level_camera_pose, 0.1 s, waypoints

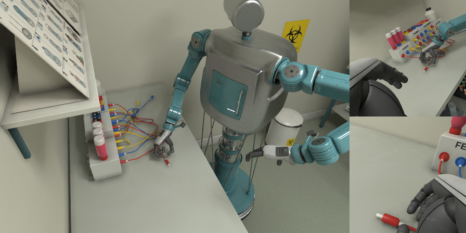R -47 957 838, 24 85 -47, -89 0 -45, 11, tips 18 28 107, 18 66 108, 6 43 74. L 334 729 622, -9 93 37, 98 15 -14, 96, tips 15 12 123, 21 -106 124, 4 -106 125. Base. Camera 978, 0 64 77, 100 0 0
R488739459524585453411500455011t500500500i500500500m500500500 L583682406491593537598515486096t500500500i500500500m500500500 B500500500

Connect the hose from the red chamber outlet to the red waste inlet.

R488742457524585452410500456011t499499500i500501500 L584682406491593537598515486096
